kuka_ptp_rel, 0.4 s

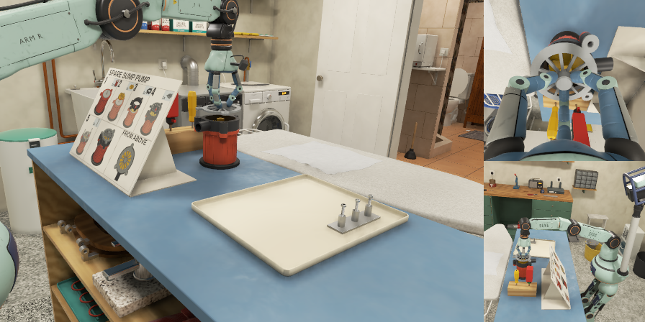R joints -10 60 25 -1 87 -142, 690 121 187, 4 1 -100, -88 47 -3, 23, tips 0 -20 145, 17 9 145, -16 9 145. Torso joints 312. Base. Camera -4 -716 358, 65 69 -31, 74 -67 4

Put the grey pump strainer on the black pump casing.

PTP_REL {A1 -0.01, A2 0.78, A3 -0.35, A4 0.21, A5 0.29, A6 0.24}
GRIP(7.9)
